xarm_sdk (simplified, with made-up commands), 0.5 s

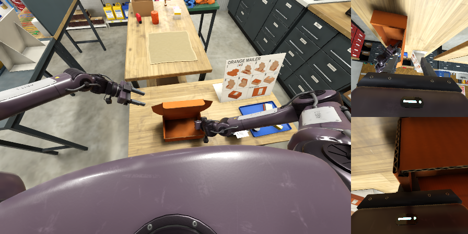R 425 -224 28, 57 -2 -82, 4 100 0, 9. L 515 112 242, -2 -77 -64, 100 1 -4, 62. Base. Head -9 63. Camera 117 -8 764, 45 -7 -89, -15 -99 0
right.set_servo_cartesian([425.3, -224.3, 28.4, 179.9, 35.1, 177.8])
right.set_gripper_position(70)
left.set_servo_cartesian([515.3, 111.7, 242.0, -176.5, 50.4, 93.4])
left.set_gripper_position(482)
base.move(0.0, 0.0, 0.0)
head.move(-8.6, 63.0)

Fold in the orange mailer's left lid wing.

right.set_servo_cartesian([426.1, -226.3, 23.7, 180.1, 36.1, 178.2])
right.set_gripper_position(0)
left.set_servo_cartesian([557.5, 114.6, 192.0, -174.1, 50.1, 95.3])
